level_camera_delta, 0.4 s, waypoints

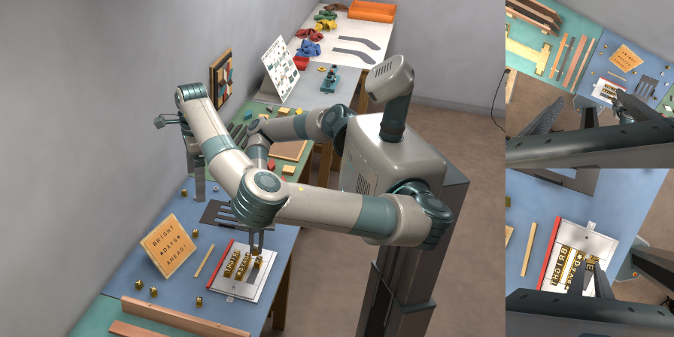R 49 1278 1314, 1 100 0, 100 -1 -9, 19. L -132 815 1095, 0 100 0, -26 0 96, 128. Base. Camera 1359, 2 57 82, 100 -3 0

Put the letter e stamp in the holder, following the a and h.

R500503457499525500481 L500500500500500500500 B500500500
